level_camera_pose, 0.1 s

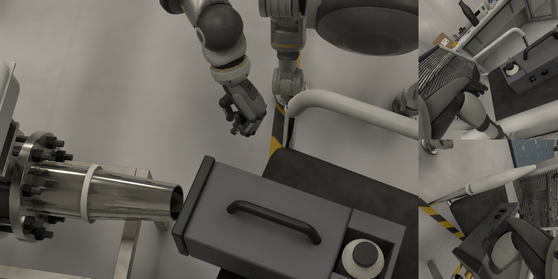R -34 1098 514, -42 83 -37, 88 27 -38, 0, tips 17 37 68, 14 41 105, 5 37 62, -8 34 56, -19 32 50. L 316 974 457, 0 100 0, 16 0 99, 81, tips 13 10 103, 18 -89 104, 3 -89 105, -11 -90 102, -24 -88 86. Camera 1698, -6 91 41, 100 7 0
R491774379458583463588527462000t500500500i500500500m500500500r500500500l500500500 L579744364500600500516500599081t500500500i500500500m500500500r500500500l500500500

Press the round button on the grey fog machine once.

R494776377458580457591534475000t501500500m500500501
